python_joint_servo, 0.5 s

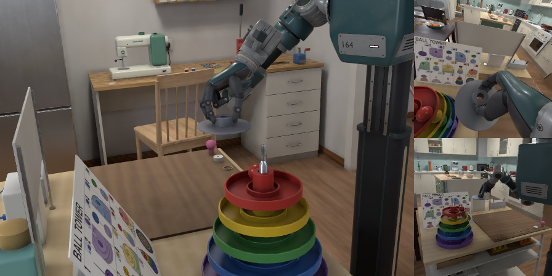R joints 31 33 -36 134 11 -111 95, 487 -112 313, 30 30 -91, 72 -69 1, 33, tips 15 21 124, 24 69 126, 6 70 125, -10 43 56, -22 42 51. Torso joints 791. Base. Camera 1191 636 616, -62 -71 -33, -74 67 -5
arm.servo_j([0.534, 0.571, -0.628, 2.344, 0.187, -1.931, 1.651])
arm.gripper.move(0.033)
arm.move_thumb(0.015, 0.021, 0.124)
arm.move_index(0.024, 0.069, 0.126)
arm.move_middle(0.006, 0.070, 0.125)
arm.move_ring(-0.010, 0.043, 0.056)
arm.move_little(-0.022, 0.042, 0.051)
torso.move(0.791)
base.move(0.000, 0.000, 0.000)

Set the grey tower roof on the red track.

arm.servo_j([0.766, 0.328, -0.745, 2.117, 0.247, -1.868, 1.491])
arm.gripper.move(0.018)
arm.move_thumb(0.019, 0.050, 0.115)
arm.move_index(0.022, 0.054, 0.122)
arm.move_middle(0.006, 0.057, 0.120)
arm.move_ring(-0.011, 0.043, 0.056)
arm.move_little(-0.021, 0.042, 0.050)
torso.move(0.793)
